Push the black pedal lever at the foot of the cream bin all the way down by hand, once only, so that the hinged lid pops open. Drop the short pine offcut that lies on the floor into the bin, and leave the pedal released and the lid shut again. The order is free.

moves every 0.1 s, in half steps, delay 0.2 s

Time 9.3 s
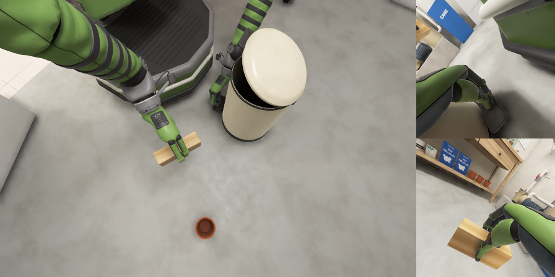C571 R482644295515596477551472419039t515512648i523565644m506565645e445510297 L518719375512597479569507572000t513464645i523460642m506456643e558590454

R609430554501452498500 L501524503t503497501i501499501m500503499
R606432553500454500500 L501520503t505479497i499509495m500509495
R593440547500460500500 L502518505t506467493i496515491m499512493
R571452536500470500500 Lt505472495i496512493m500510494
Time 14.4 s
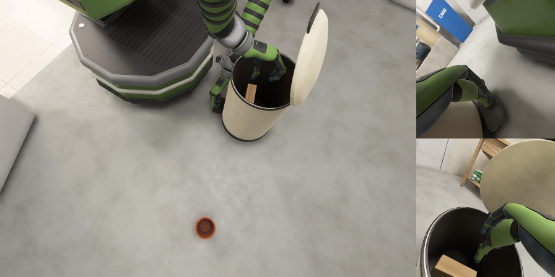C571 R549642358527596494594473479047t514508647i522570644m506570645e488512326 L518723376512597479569507572000t511461645i522459642m506453644e556596458

Rt501499499i501503500 Lt504489499m500507497
Rt500501500 Lt504491499i499503499
Li499502499m500506497
Lt504492500
hold
R497486501 Lt504490499i499503499m500507497
R495466502 Lt504488499i499504498m500508497
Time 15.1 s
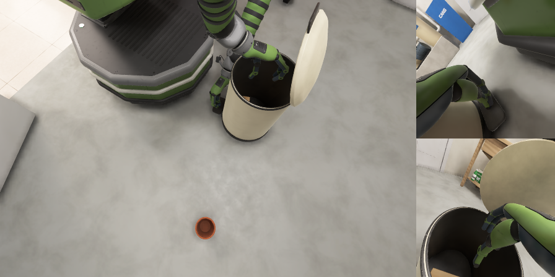C571 R549642358527596494594473479065t515501645i523580644m506581644e488512326 L518723376512597479569507572000t511461645i522459642m506452644e556596458

R483434494 Lt504490499i499503499m500507497
R467408480 Lt504492499i500502499
R448402455e420404473 Lt504492500
R432418428 Lt504494500i500501500m499506498
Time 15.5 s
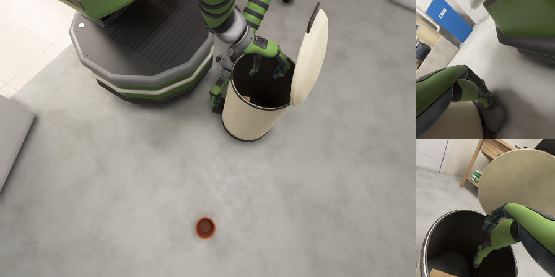C571 R548638358527596494594473479065t515501645i523580644m506581644e486508327 L518723376512597479569507572000t512461645i522460642m507452645e556596458

R419444404 Lt504495500
R415464391
R413474385 Lt504494500
R412480383
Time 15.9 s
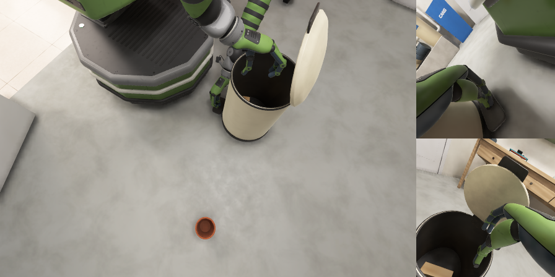C571 R537624346527596494594472479065t515501645i523580644m506581644e472494321 L518723376512597479569507572000t512461645i522460642m506453645e556596457

R412480383
R412482383
R414480384
R416482387
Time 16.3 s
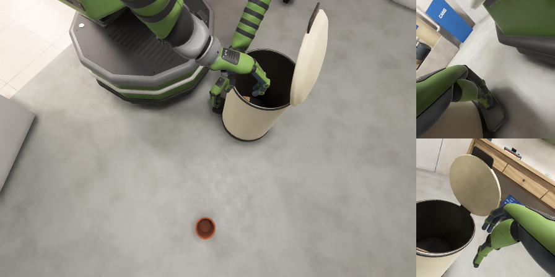C571 R523620328527596494594472480065t515501645i523580644m506581644e454488313 L518723376512597479569507572000t512461645i522460642m506453645e556596458

R427484401
R443488424
R463492452
R481494475
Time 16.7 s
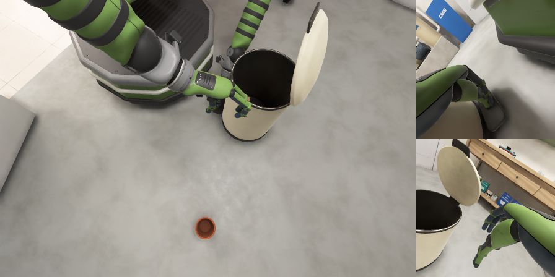C571 R510618311527596494594472479065t515501645i523580644m506581644e436485308 L518723376512597479569507572000t512461645i522460642m506453645e556596458

hold
hold
hold
hold
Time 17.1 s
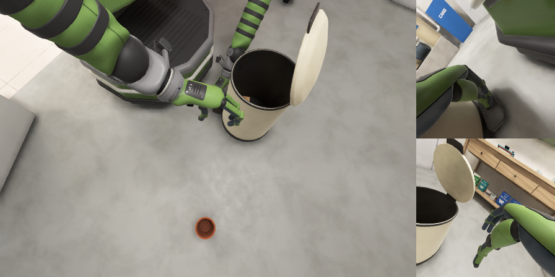C571 R506617306527596494594473479065t515501645i523580644m506581644e430484307 L518723376512597479569507572000t512461645i522460642m506453645e556596458

hold
hold
R501498503
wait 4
L499506502t504497500i500498500m500503498
L500496504t503509502i503487502m500492499
L501480507t503523502i501475503m500483500
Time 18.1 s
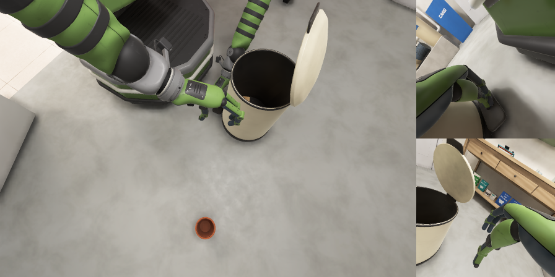C571 R506617306527596494594473479065t515501645i523580644m506581644e430484307 L518723376512597479569507572000t512461645i522460642m506453645e556596458

L503464512t502528501i501476501m500478500
L507450519t502525499i499483500m500485500
L511442528t501517498
L515432538t501511499
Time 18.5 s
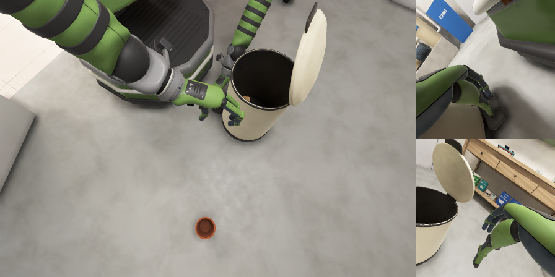C571 R506617306527596494594473479065t515501645i523580644m506581644e430484307 L518719377512597479569507572035t514483647i524435644m506433644e558593456

L520426552t500506499
L527420568t500497500
L533420584t499494501e548424576
L538426598t499495501e544432598
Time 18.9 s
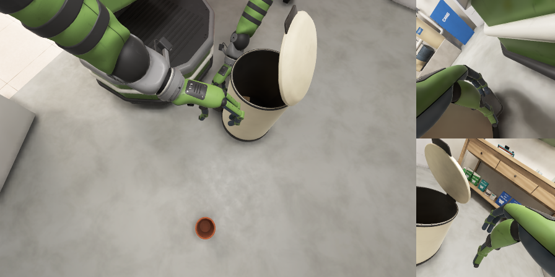C571 R506617306527596494594473479065t515501645i523580644m506581644e430483307 L521709383512597479569507572051t515496646i523429644m506429644e564580456

L541432604e538442616
L541438608e529448625
L541440608t500499500e522448635
L540442607e512454643
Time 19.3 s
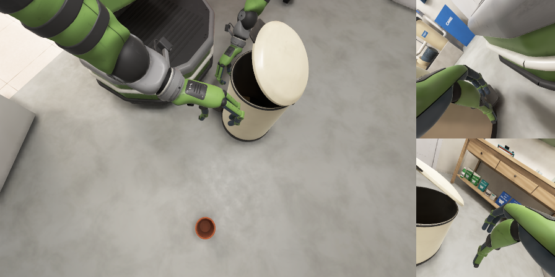C571 R506617306527596494594473479065t515501645i523580644m506581644e430483307 L526698396512597479569507572046t515490647i523429644m506429644e572568469

L539444600e501462642
L532456582e494474624
L523468559e490486595
L513482533e492494558
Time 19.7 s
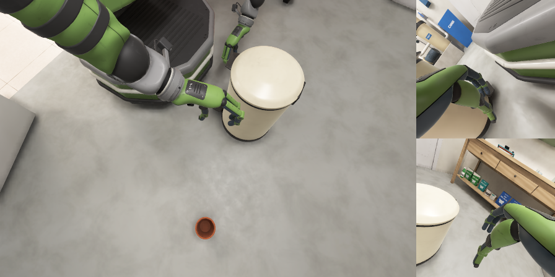C571 R506617306527596494594473479065t515501645i523580644m506581644e430483307 L534688415512597479569507572045t515489647i523429644m506429644e575560491

Le496496527
hold
hold
hold
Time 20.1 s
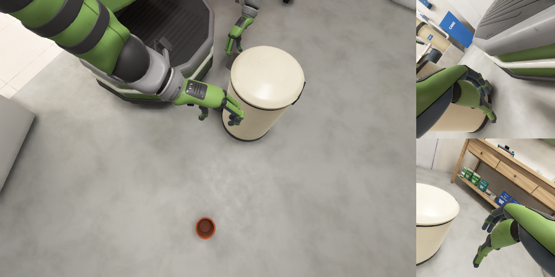C571 R506617306527596494594473479065t515501645i523580644m506581644e430483307 L537684421512597479569507572045t515489647i523429644m506429644e574558503

hold
hold
hold
hold
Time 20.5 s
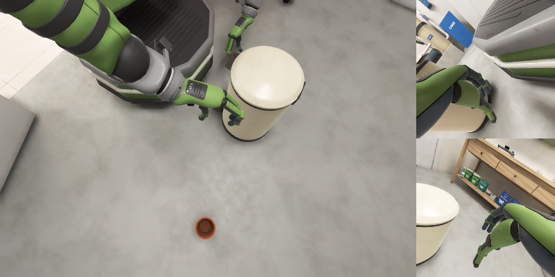C571 R507617306527596494594473479065t515501645i523580644m506581644e430483307 L537684421512597479569507572045t515489647i523429644m506429644e574558503

hold
hold
hold
hold
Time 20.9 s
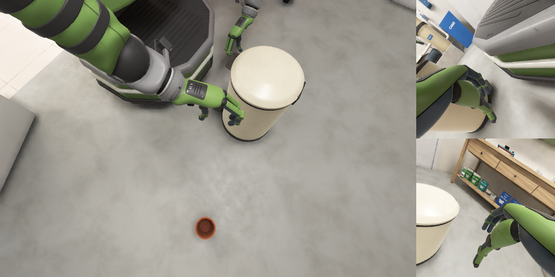C571 R507617306527596494594473479065t515501645i523580644m506581644e430483307 L537684421512597479569507572045t515489647i523429644m506429644e574558503

hold
hold
hold
hold
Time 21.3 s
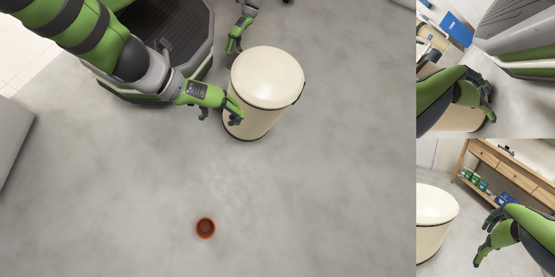C571 R507617306527596494594473479065t515501645i523580644m506581644e430483307 L537684421512597479569507572045t515489647i523429644m506429644e574558503

done
